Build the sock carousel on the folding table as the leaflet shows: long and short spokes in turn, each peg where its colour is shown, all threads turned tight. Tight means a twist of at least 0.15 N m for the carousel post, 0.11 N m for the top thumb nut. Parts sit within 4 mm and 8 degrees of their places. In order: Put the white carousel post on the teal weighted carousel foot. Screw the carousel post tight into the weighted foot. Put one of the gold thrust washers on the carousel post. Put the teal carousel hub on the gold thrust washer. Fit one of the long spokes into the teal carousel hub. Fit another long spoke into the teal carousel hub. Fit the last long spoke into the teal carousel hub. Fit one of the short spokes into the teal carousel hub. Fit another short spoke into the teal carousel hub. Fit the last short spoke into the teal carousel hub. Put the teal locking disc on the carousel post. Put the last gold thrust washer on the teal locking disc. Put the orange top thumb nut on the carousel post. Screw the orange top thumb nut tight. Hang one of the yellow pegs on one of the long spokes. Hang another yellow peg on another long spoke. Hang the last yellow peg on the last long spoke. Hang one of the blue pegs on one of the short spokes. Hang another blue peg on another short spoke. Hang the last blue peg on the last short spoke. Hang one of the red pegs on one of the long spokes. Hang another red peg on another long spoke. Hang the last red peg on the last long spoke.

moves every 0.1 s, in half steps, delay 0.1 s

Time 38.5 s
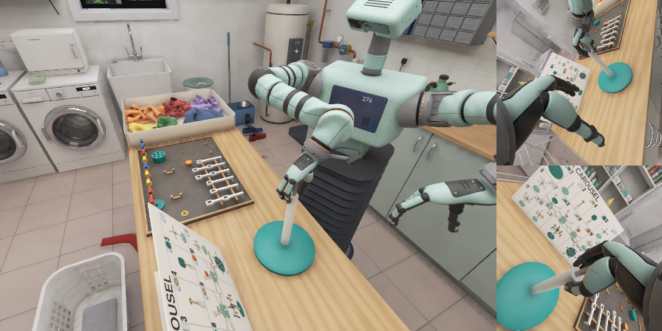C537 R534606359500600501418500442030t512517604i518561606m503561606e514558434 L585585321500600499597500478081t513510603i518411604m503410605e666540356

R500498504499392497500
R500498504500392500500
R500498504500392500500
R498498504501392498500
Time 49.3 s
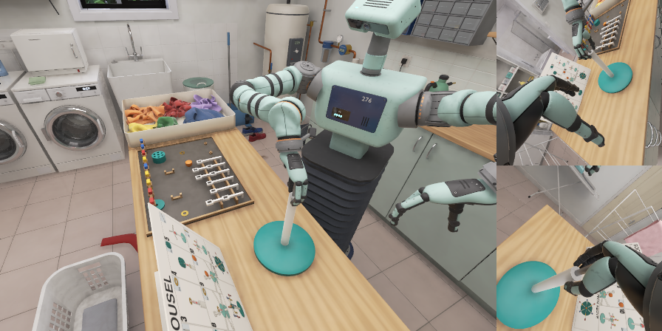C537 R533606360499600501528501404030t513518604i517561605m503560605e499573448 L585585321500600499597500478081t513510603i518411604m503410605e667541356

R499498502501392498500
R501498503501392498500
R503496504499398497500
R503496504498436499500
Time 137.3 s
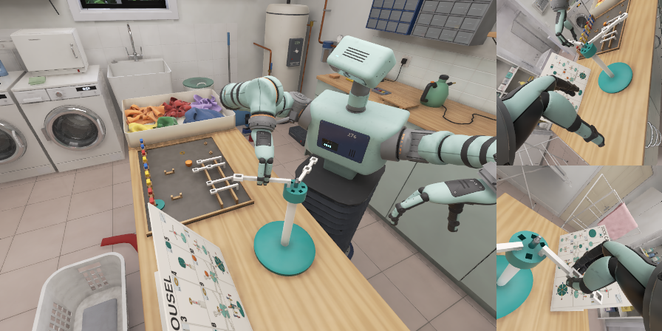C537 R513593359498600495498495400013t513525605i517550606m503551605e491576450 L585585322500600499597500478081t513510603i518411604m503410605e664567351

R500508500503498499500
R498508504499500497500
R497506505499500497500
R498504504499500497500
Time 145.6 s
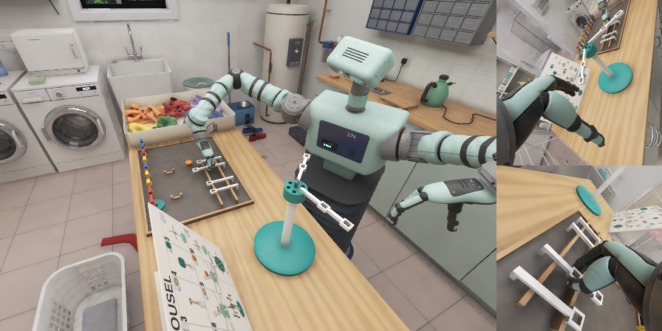C537 R465652448500600500542500409014t513525604i518551605m503552605e490583526 L584585322500600499597500478081t513510603i518411604m503410605e664567351

hold
hold
Rt501517494m501494497
R503496499
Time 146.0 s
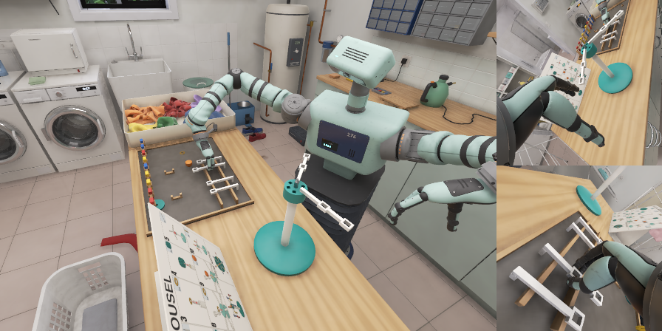C537 R465652448500600500542500409013t513526604i517552605m503552605e490583526 L584585322500600499597500478081t513510603i518411604m503410605e664567351

R504496497
hold
hold
hold
R502478501
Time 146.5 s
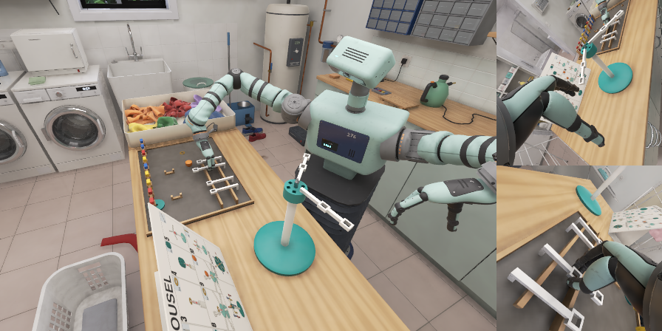C537 R465652448500600500542500409013t513526604i517551605m504552605e490583525 L584585322500600499597500478081t513510603i518411604m503410605e664567351

R502454501
R504426502
R505400498498500499500
R517390484496502498500
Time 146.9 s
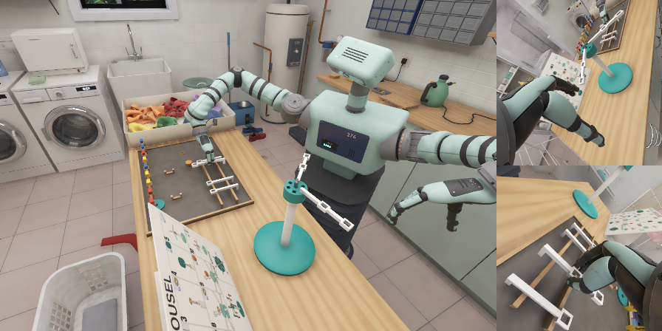C537 R465640448499600500541500409013t513526604i517551605m504552605e493580528 L584585322500600499597499478081t513510603i518411604m503410605e664567351

R529392465495506497500
R542402447492508498500
R553412435489508499500
R556416429487508498500e486492475
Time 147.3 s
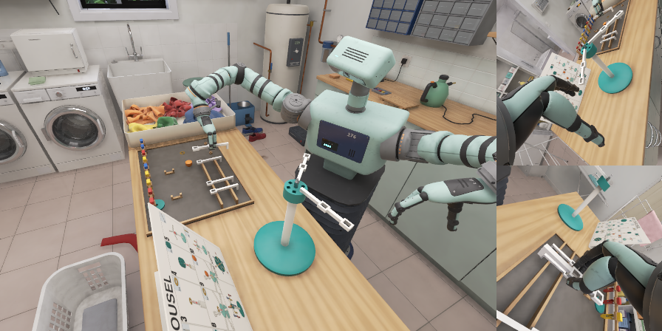C537 R472618439500600495537495407013t513526604i517551605m504552605e493578526 L584585322500600499597499478081t513510603i518411604m503410605e664567351

R556420428486510497500
R559420427486510497500
R559422427487508496500
R558424424486508497500
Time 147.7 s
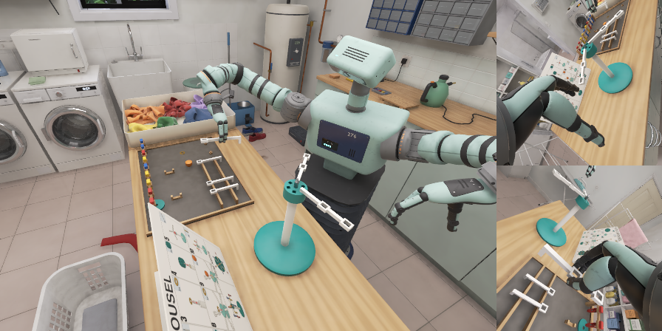C537 R485600422501599486530486406013t513526604i517551605m504552605e488576518 L584585322500600499597500478081t513510603i518411604m503410605e664567351

R558430420487510498500
R556440412487510498500e479482422
R553454403487508498500e483478413
R548470395487508498500e488480404
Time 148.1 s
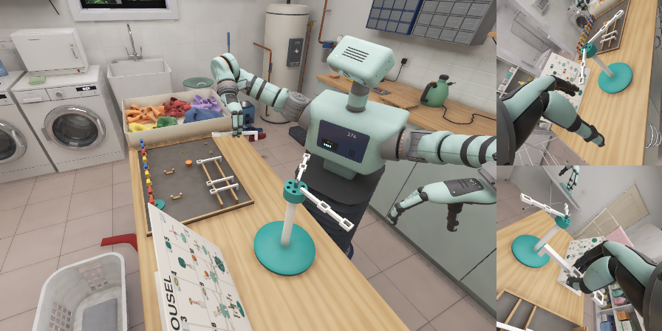C537 R498586403502597477523478405013t513526604i517551605m504552605e484572501 L584585322500600499597499478081t513510603i518411604m503410605e664567351

R544482390487508498500
R539494387489506499500
R536500388491506500500
R535504390491506500500
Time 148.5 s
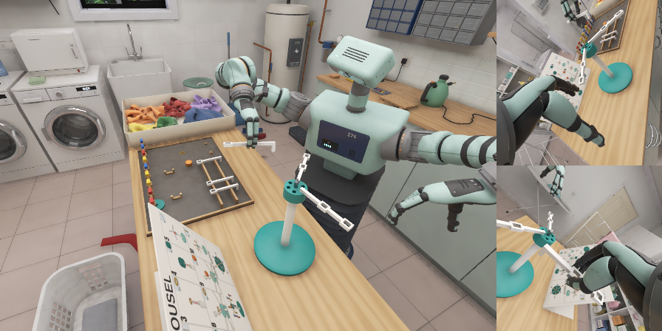C537 R506583381502596471519472406013t513526604i517551605m504552605e484570483 L584585322500600499597500478081t513510603i518411604m503410605e664567351

R533506398489506499500
R522522428
R510534462495504502500
R502526487
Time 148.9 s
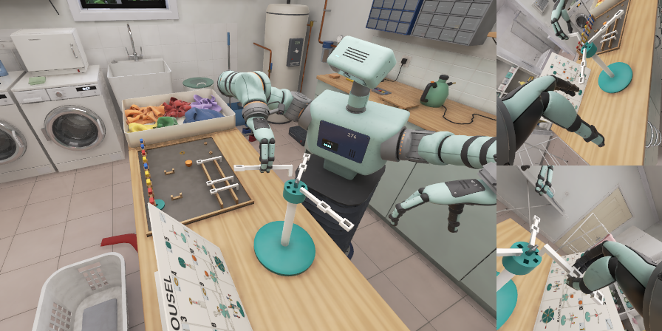C537 R514586359502594467515467407013t513526604i517551605m504552605e487571463 L585585321500600499597500478081t513510603i518411604m503410605e664567351

hold
hold
hold
hold
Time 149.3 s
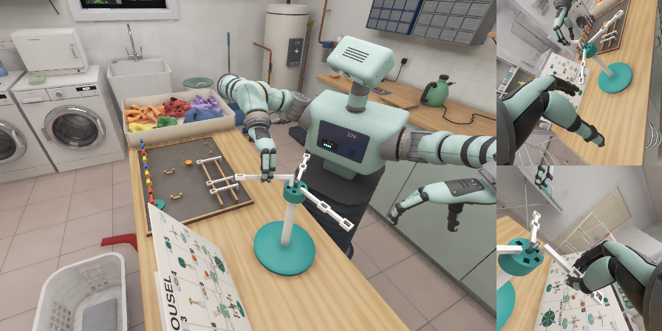C537 R514589358501594466514466407013t513526604i517551605m504552605e487571463 L585585322500600499597500478081t513510603i518411604m503410605e664567351

hold
hold
R497498505
hold
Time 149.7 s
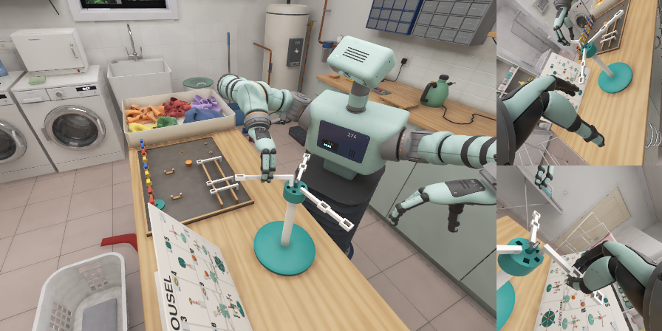C537 R514589358501594466514466407013t513526604i517551605m504552605e487571463 L585585321500600499597500478081t513510603i518411604m503410605e664567351

hold
R501496503
hold
R499500502499498497500
R496506504498496495500i500488495m500495498
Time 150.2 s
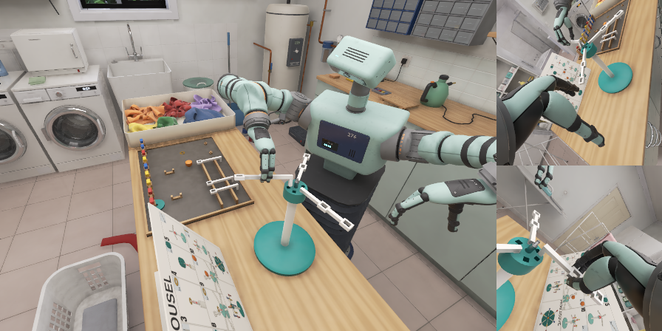C537 R514589358501594466514466407013t513526604i517551605m504552605e487571463 L585585321500600499597500478081t513510603i518411604m503410605e664567351

R495510506
R497508505501498498500
R501504507501502498500
R504502511503510499500
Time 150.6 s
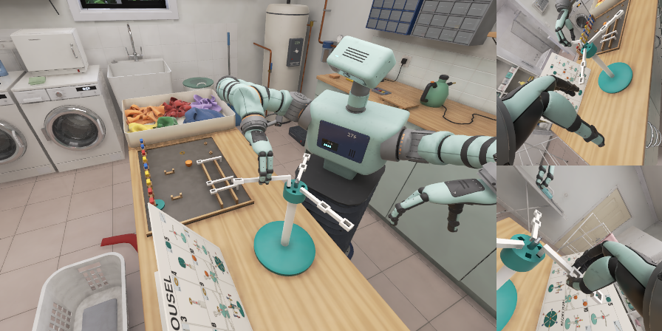C537 R513591358504594465515465407013t513526604i518551605m503552605e486573464 L584585321500600499597500478081t513510603i518411604m503410605e664567351

R503498513511514501500
R504496506523516503500
R501500498532512503500
R501500494535506502500
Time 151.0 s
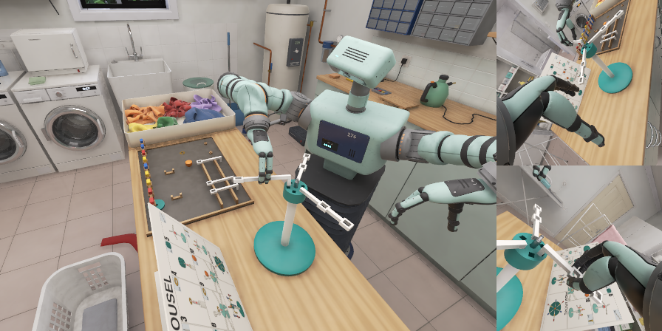C537 R513592360501597474507474404013t513526604i518551605m503552605e488569462 L585585322500600499597500478081t513510603i518411604m503410605e664567351

R501500494526502502500
R501498498511500501500
hold
hold
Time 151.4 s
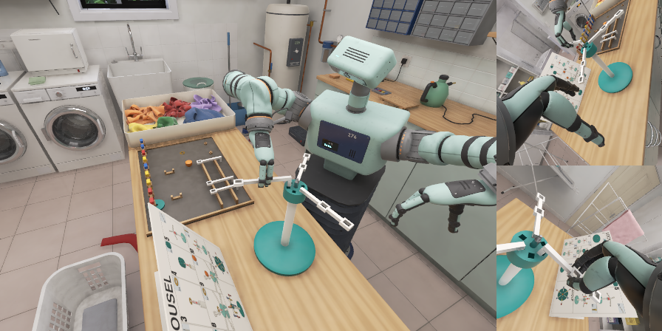C537 R513593358499600492505492400013t512526604i518551605m503552605e493566455 L585585321500600499597500478081t513510603i518411604m503410605e664567351

Rt503518494m500494498
hold
R501496503497500501500
R501490503488496501500e492506512
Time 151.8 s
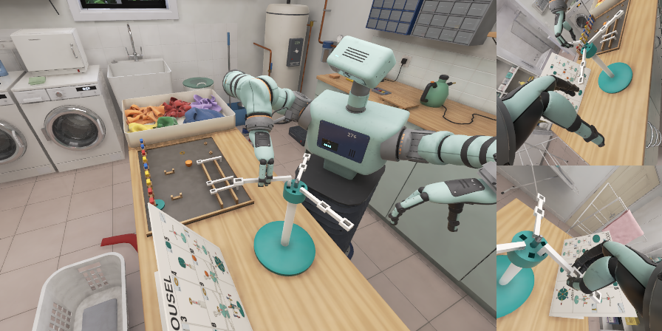C537 R513592359499600492505492400013t512526604i518551605m503552605e493566455 L585585322500600499597500478081t513510603i518411604m503410605e664567351

R498482504476490499500e483512525
R498484504466484496500
R498488504462484496500
R498492504474490498500
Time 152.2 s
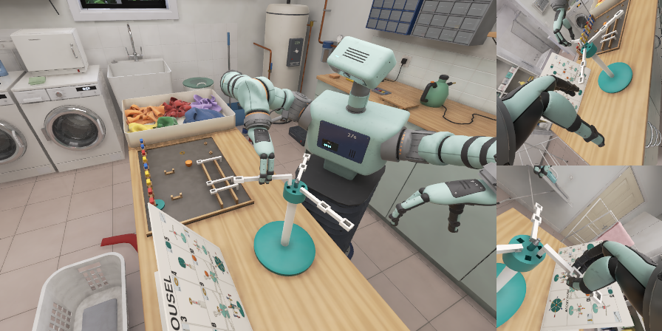C537 R513590358501597476511476404013t513526604i518551605m503552605e489569460 L585585321500600499597500478081t513510603i518411604m503410605e664567351

hold
R501498503
hold
hold
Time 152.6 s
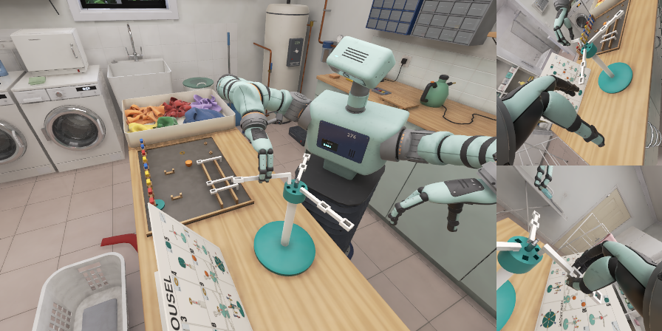C537 R513589358503594465515465408013t513526604i518551605m503552605e487572464 L585585321500600499597500478081t513510603i518411604m503410605e664567351

hold
hold
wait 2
R503500504501504503500
R503502504501508507500
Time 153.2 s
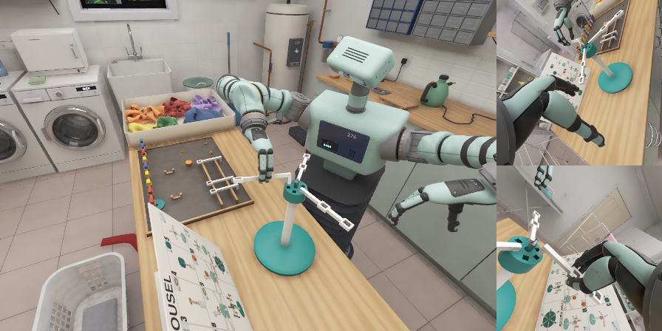C537 R513589358503594465515465407013t513526604i518551605m503552605e487572464 L585585321500600499597500478081t513510603i518411604m503410605e664567351

R503502504499506506500
R502502505
R500504504
R500504504501502498500
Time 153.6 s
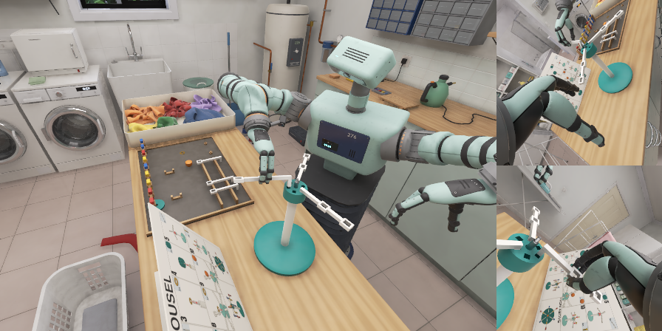C537 R513591358499594465513466407013t513526604i518551605m503552605e487571464 L585585321500600499597500478081t513510603i518411604m503410605e664567351

R502502510503508499500
R503500513506514501500t504518494
R502498510517516502500
R503498504529514501500
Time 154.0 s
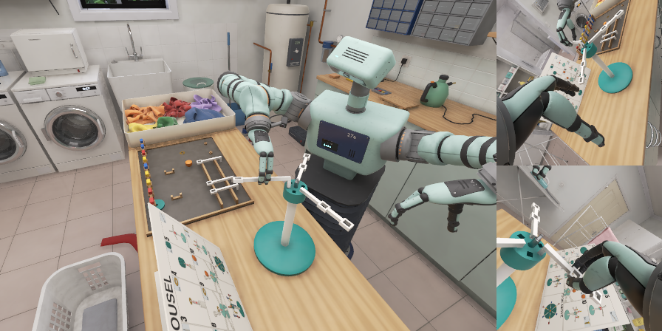C537 R513592360497595469506470405013t514525604i518551605m503552605e489568463 L584585322500600499597500478081t513510603i518411604m503410605e664567351

R503500495533508501500
R502500492530502502500
R502500496520500501500
hold
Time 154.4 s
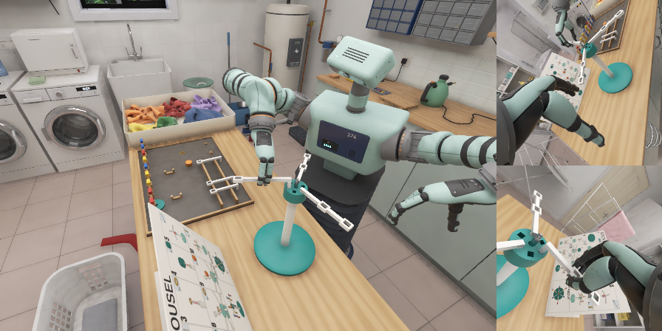C537 R513592359494599490501490401013t514525604i518551605m503551605e493564456 L584585321500600499597500478081t513510603i518411604m503410605e664567351

R503496504
hold
R503496504497500501500
R503488504487496500500
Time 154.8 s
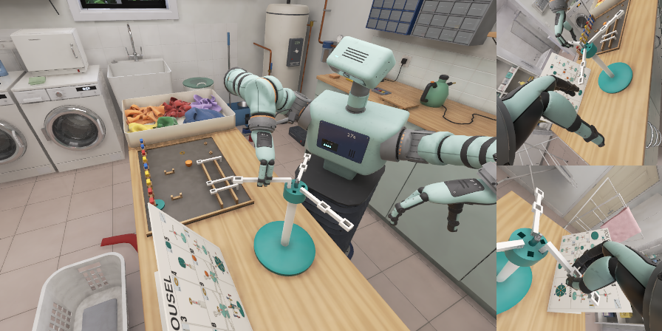C537 R513592359494600493501493400013t514525604i518551605m503551605e494564455 L584585322500600499597500478081t513510603i518411604m503410605e664567351

R502480501474490498500
R501482503465484498500
R500488504461484498500t501518494
R498494504474490498500
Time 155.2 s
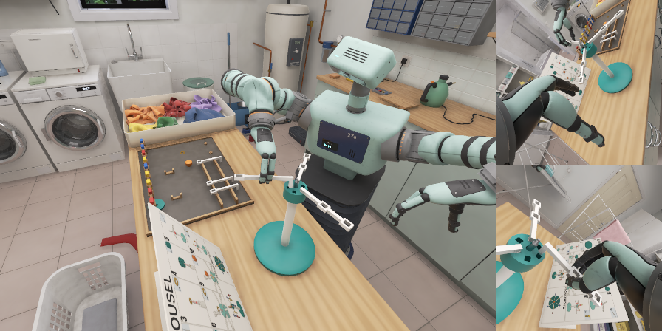C537 R514589358497596472509473404013t514525604i518551605m503551605e488569462 L585585321500600499597500478081t513510603i518411604m503410605e664567351

R498496504
R501496503498498499500
hold
hold
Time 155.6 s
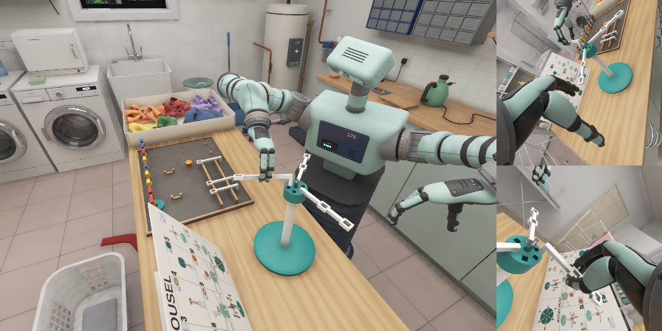C537 R513589358499594465512465407013t514525604i518551605m503551605e487570464 L584585321500600499597500478081t513510603i518411604m503410605e664567351

R499502502502496501500
R497506501503490504500
R496506503
R500504504
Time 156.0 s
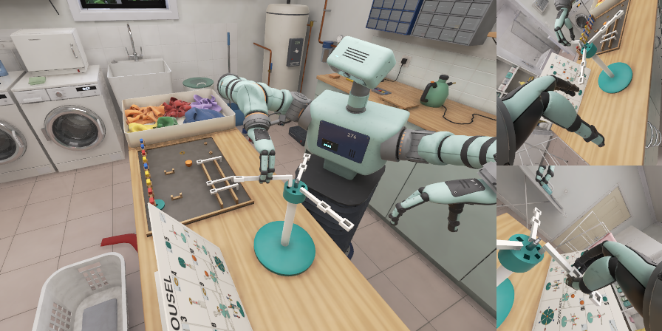C537 R513590358499594466516466407013t514525604i518551605m503551605e487572463 L585585322500600499597500478081t513510603i518411604m503410605e664567351

R502502505
R502502505
R500502509503506499500
R500500513506514501500
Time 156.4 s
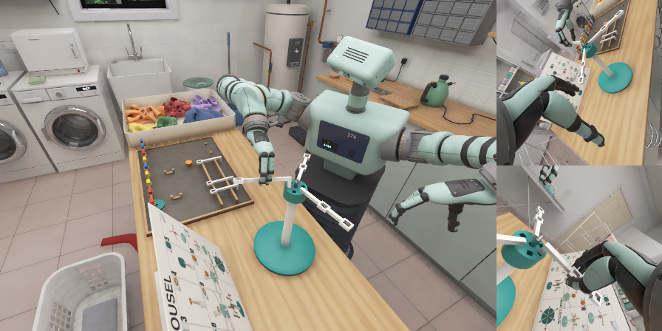C537 R513592358499594466516467407013t514525604i518551605m503551605e487572464 L585585321500600499597500478081t513510603i518411604m503410605e664567351

R502498510517516502500
R504498502530514502500
R503500495533510501500
R502500492531504500500t500518493
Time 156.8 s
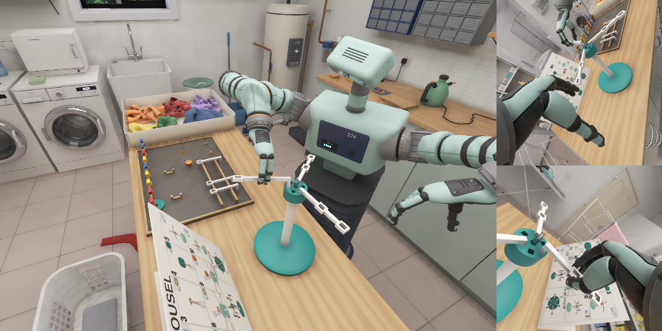C537 R513592360495598482506483402013t514525604i518551605m503551605e492566458 L585585322500600499597500478081t513510603i518411604m503410605e664567351

R502498496518500500500e521486472
hold
R499496506
R499498506500500500500
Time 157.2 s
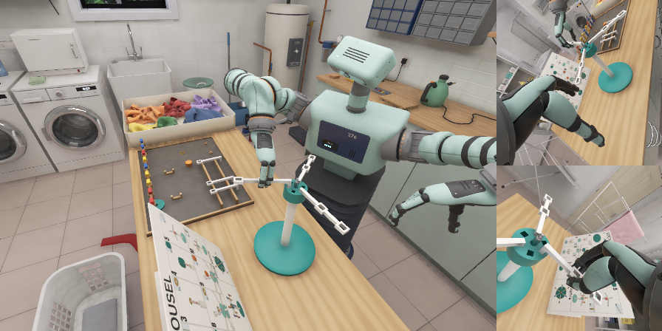C537 R513593358495600494506494400013t513526604i518551605m503551605e494564455 L585585321500600499597500478081t513510603i518411604m503410605e664567351

hold
hold
hold
R501498503502500501500
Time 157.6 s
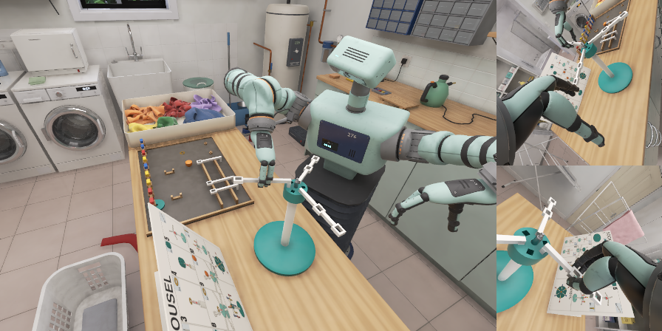C537 R513593359495600494506494400013t513526604i518551605m503552605e494564455 L585585321500600499597500478081t513510603i518411604m503410605e664567351

R499500502506502501500
R499504502511504501500
R501508503507504499500
R501508503502502496500
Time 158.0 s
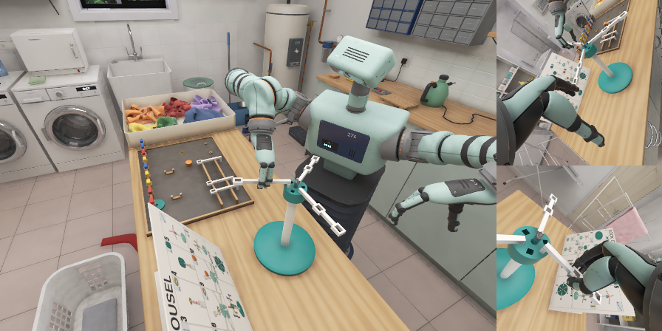C537 R513594359494600499504499400013t513526604i518551605m503552605e496563453 L585585322500600499597500478081t513510603i518411604m503410605e664567351

R498508504
R497506505499500497500
hold
R501500503
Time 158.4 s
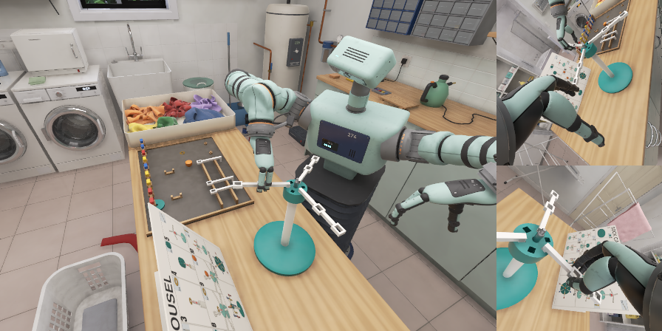C537 R513596359496600499503500400013t513526604i518551605m503552605e495565453 L585585321500600499597500478081t513510603i518411604m503410605e664567351

R501498503
hold
hold
Rt502513496i499492497m501495498
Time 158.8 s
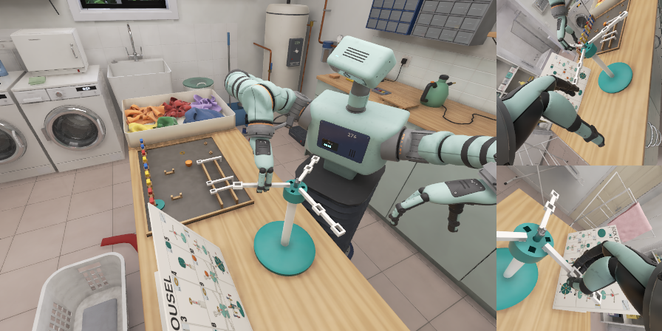C537 R513596359496600499503500400013t513526604i518551605m503552605e495565453 L585585321500600499597500478081t513510603i518411604m503410605e664567351

Rt500504499i500498499m500499499
Rt500499500i500501500m500501500
Rt500499500i500501500m499501500
Rt500498500i500502500m500502500
Rt500498500i500502500m500503500
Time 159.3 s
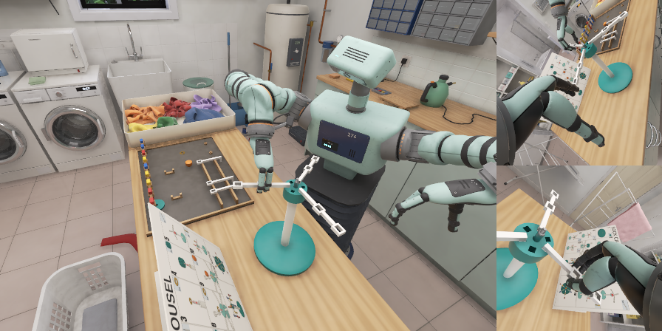C537 R513596359496600499503500400017t513524604i518553605m503553605e495565453 L585585321500600499597500478081t513510603i518411604m503410605e664567351

Rt500494500i500506500m500507500
Rt500492500i500509500m500509500
hold
Ri499505500
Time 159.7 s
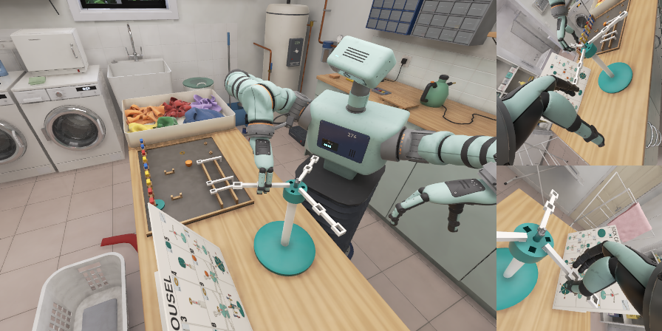C537 R513596359496600499503500400028t513519604i518559605m503560605e495565453 L585585321500600499597500478081t513510603i518411604m503410605e664567351

hold
hold
R500498504
R500500504
R498496504
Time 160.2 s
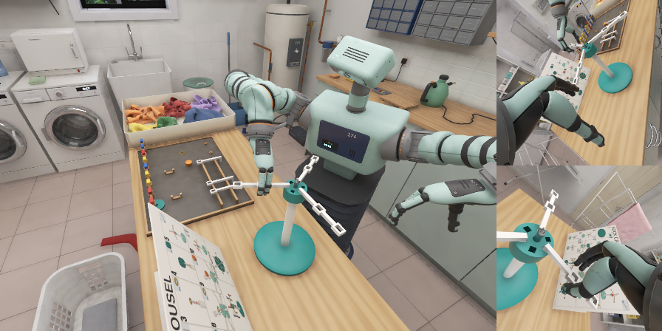C537 R513597359496600499503500400036t513515604i518563605m503563605e495565453 L585585321500600499597500478081t513510603i518411604m503410605e664567351

R498468504
R496442516501498498500
R486448555501494498500
R471466593500490500500
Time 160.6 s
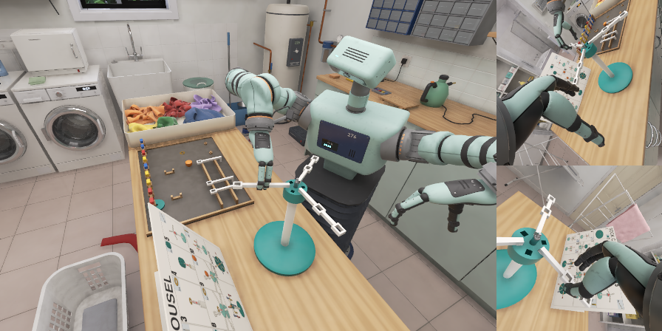C537 R512589361497600500504500400036t513515604i518563605m503563605e494562457 L585585321500600499597500478081t513510603i518411604m503410605e664567351

R462484615500488500500
R459498622501486498500
R458516620504484497500
R459536609504484497500e479530604
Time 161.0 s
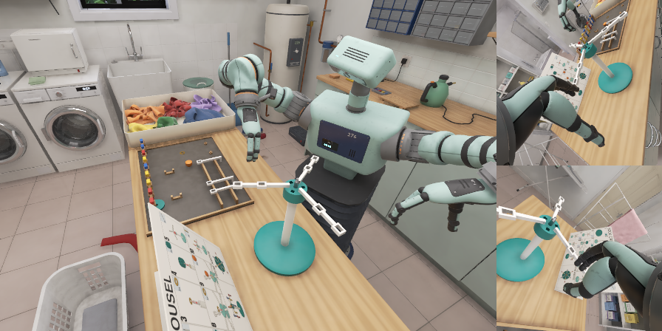C537 R504587382497600498512499401036t513515604i517563605m503563605e487564475 L584585322500600499597500478081t513510603i518411604m503410605e664567351

R460560594504484497500
R460582579504484497500
R462600562504482497500
R464608549503482499500
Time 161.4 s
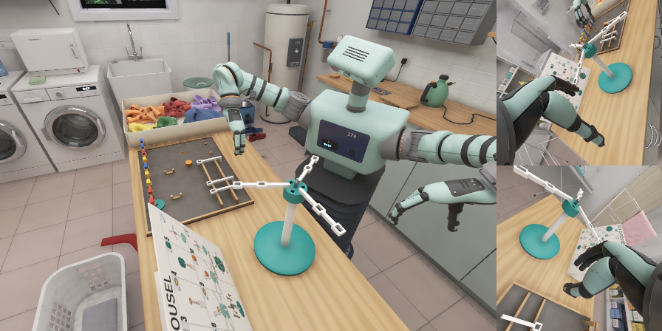C537 R495600403499600499524500403036t513515604i517563605m503563605e483572496 L585585322500600499597500478081t513510603i518411604m503410605e664567351

R467610544501484498500
R468610542501486498500
R473610536501488498500
R480606530501490498500e497528510
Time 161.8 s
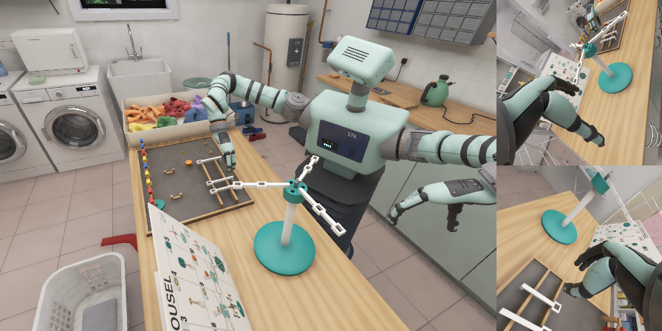C537 R486628413500600500537500407036t513515604i517563605m503563605e482584507 L584585322500600499597500478081t513510603i518411604m503410605e664567351

R488584519502494501500e496524504
R496556509e495522497
R500528504e496510494
hold
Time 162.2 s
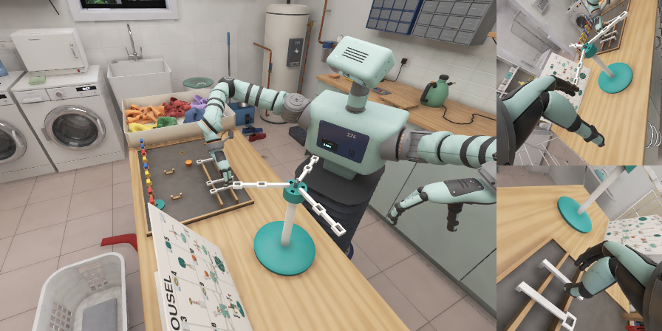C537 R483644416500600500541500409036t513515604i517563605m503563605e482588508 L584585322500600499597500478081t513510603i518411604m503410605e664567351

hold
hold
hold
hold
R503496499
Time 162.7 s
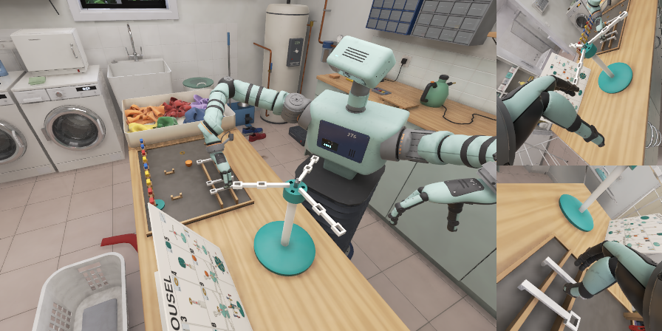C537 R484645416500600501541501409036t513515604i517563605m503563605e482588508 L584585322500600499597500478081t513510603i518411604m503410605e664567351

R504496497
hold
hold
R502500501t500501500m500499500
